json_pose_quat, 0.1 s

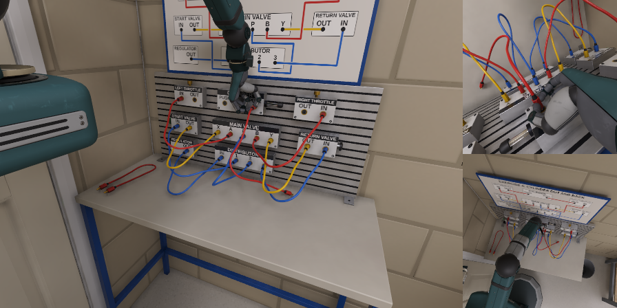R 700 -77 280, 47 -56 -68, -16 71 -69, 2, tips 20 34 107, 19 57 108, 6 46 62. Camera -59 -391 466, 81 43 -39, 47 -88 2
{"arm": {"position": [0.700, -0.077, 0.280], "rotation": [0.199, -0.162, 0.903, -0.344], "gripper": 0.002, "thumb": [0.020, 0.034, 0.107], "index": [0.019, 0.057, 0.108], "middle": [0.006, 0.046, 0.062]}}

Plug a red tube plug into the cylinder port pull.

{"arm": {"position": [0.711, -0.075, 0.284], "rotation": [0.208, -0.164, 0.901, -0.345], "gripper": 0.000, "thumb": [0.020, 0.055, 0.094], "index": [0.022, 0.039, 0.094]}}
